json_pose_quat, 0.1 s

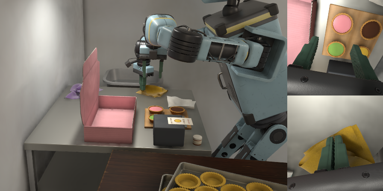R 470 -124 39, 1 0 -100, 63 -78 1, 2. L 429 128 184, 1 0 -100, -100 3 -1, 56. Base. Camera 460 1450 580, 0 -94 -35, -100 -1 3
{"right": {"position": [0.470, -0.124, 0.039], "rotation": [0.003, 0.943, 0.332, 0.002], "gripper": 0.002}, "left": {"position": [0.429, 0.128, 0.184], "rotation": [0.002, -0.698, 0.716, -0.002], "gripper": 0.056}, "base": [0.000, 0.000, 0.000]}

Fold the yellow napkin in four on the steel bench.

{"right": {"position": [0.487, -0.121, 0.038], "rotation": [0.003, 0.949, 0.315, 0.002]}, "left": {"position": [0.429, 0.128, 0.185]}}
